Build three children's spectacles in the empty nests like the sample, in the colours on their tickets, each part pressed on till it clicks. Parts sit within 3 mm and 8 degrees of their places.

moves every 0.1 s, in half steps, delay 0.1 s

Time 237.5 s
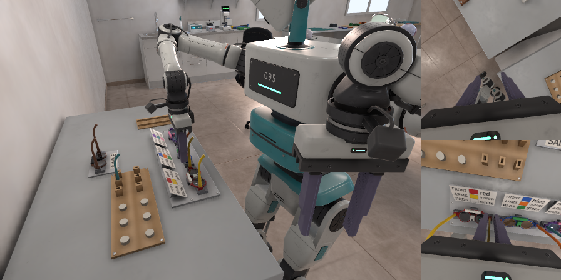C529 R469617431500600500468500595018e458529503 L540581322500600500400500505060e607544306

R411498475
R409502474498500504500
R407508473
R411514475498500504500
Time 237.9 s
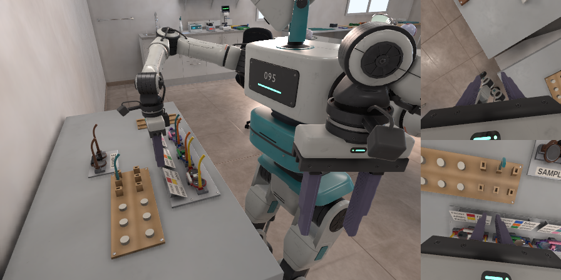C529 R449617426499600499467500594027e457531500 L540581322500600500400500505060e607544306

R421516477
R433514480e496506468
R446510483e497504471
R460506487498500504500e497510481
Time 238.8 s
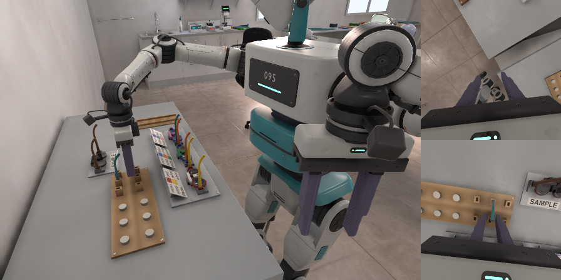C529 R428620420497600499467500594027e455536490 L540581322500600500400500505060e607544306

R453518482
R453516482
R461508485502500501500
R479502493
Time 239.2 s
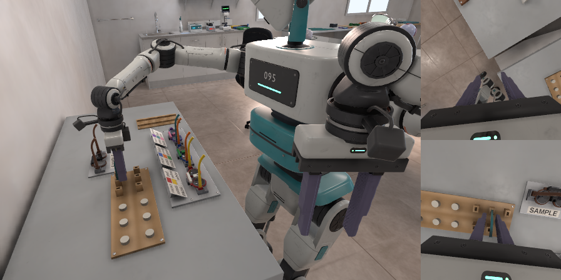C529 R420623417497600499467500594027e454539484 L540581322500600500400500505060e607544306

R494500499
hold
R500500500499500502473
hold
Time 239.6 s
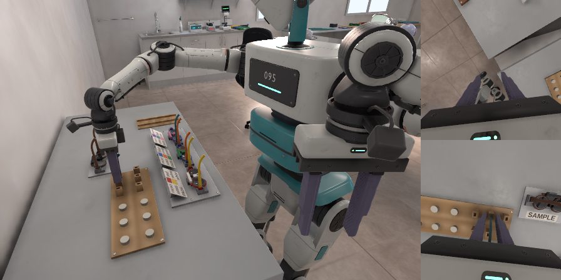C529 R417623416497600500467499594027e454540481 L540581322500600500400500505060e607544306

R500500500
hold
hold
hold
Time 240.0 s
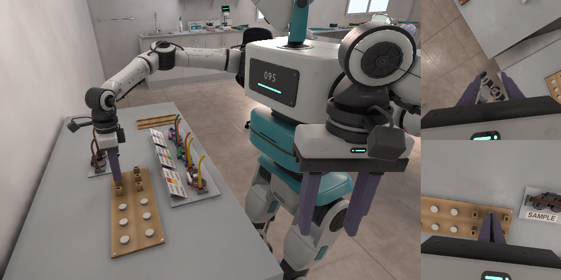C529 R417623416496600499467500594005e454540481 L540581322500600500400500505060e607544306

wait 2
R500474500
R500448500
R501450503
R504468511
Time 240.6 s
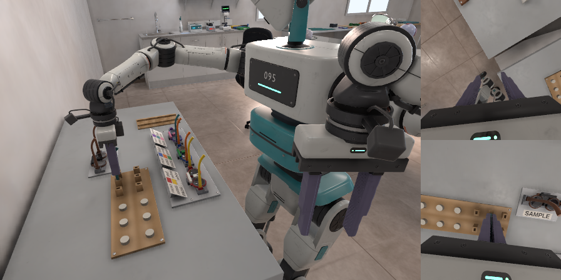C529 R417616416496600499467500594005e455538482 L540581322500600500400500505060e607544306

R509482525
R513488545
R520492570
R527494590
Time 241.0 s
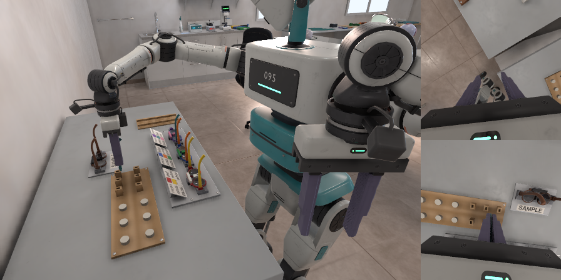C529 R421612426496600499467500594005e455534494 L540581322500600500400500505060e607544306

R530494598502500496500
R532494598e524494595
R532496598e530498593
R532496598e535506591
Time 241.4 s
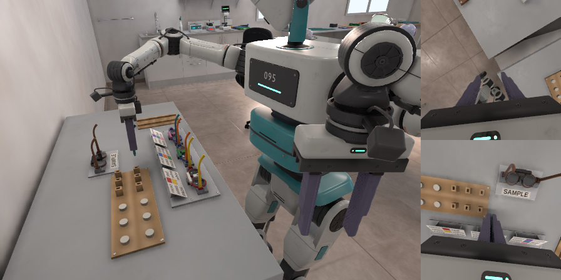C529 R427611445497600499467500594005e459533511 L540581322500600500400500505060e607544306

R532496598e541508587
R532496598502500496500
R530498598
R530500598
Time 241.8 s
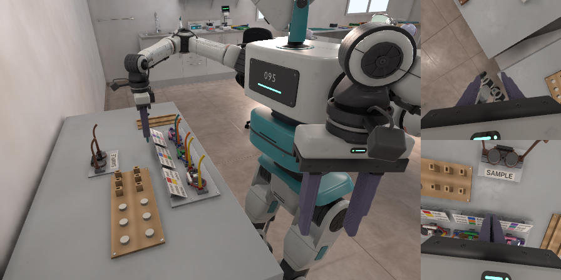C529 R434610467498600499467500594005e468535532 L540581322500600500400500505060e607544306

R530504598
R533508597
R531510596503500497500
R529510595
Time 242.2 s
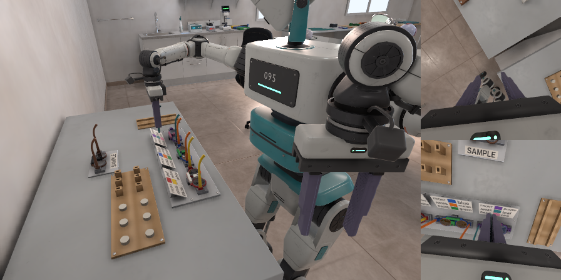C529 R442612491499600500467500594005e487547552 L540581322500600500400500505060e607544306

R526508587
R524508576
R519510558
R512510542
